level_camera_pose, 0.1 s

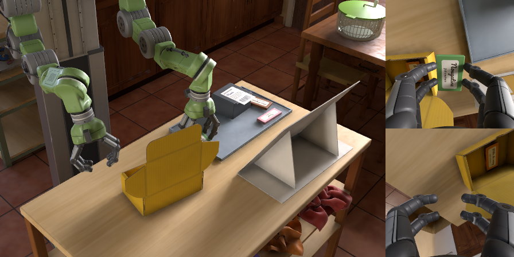R -238 892 1043, 24 96 -16, 95 -20 22, 40, tips 19 -28 131, 18 28 131, -18 28 131, -18 -28 131. L 44 940 1260, 1 100 0, 88 -1 48, 50, tips 19 33 146, 18 -33 146, -18 -33 146, -18 33 146. Base. Camera 1068, 1 59 81, 100 -3 0
R440723511524596484595480522040t500500500i500500500m500500500r500500500 L511735565501600500588499548050t500500500i500500500m500500500r500500500 B500500500

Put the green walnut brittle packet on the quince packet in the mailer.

R440722510522596485588487546040 L507735560500600500587500550035t500490498i500514497m500513497r500485497
